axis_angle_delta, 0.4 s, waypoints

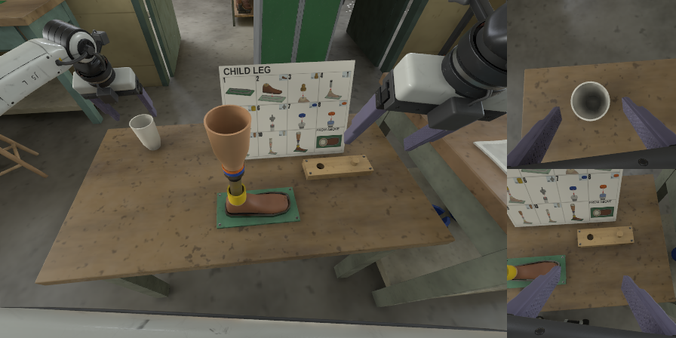R 429 -217 306, 36 2 -93, -7 -100 -5, 100. L 660 391 164, 36 9 -93, 22 -98 -1, 100. Base. Head 2 53. Camera 144 3 577, 61 2 -79, 4 -100 0

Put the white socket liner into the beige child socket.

right position: -0.1 -2.4 -0.8; rotation: -0.43 0.51 0.74 5.4
left position: 0.0 0.0 -0.1
base: 0.0 0.0 0.0
head: 0.0 -0.1
